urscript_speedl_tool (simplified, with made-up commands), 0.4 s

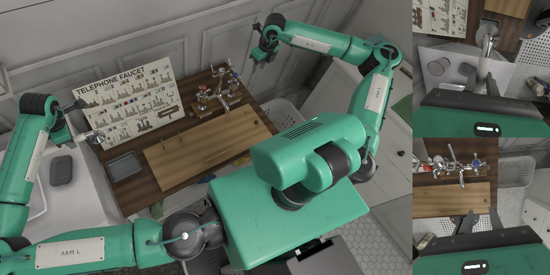R 273 800 752, 0 100 1, 82 0 58, 36. L -405 798 387, 0 100 0, 49 0 -87, 23. Base. Camera 1141, 6 88 46, 100 -7 0

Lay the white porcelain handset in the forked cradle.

right: speedl(in_tool([-0.198, 0.135, -0.025, 0.00, 0.01, 0.00]), a=5)
right: rq_move(172)
left: speedl(in_tool([0.000, 0.000, 0.000, 0.00, 0.00, 0.00]), a=5)
left: rq_move(255)
set_base([0.000, 0.000, 0.000])
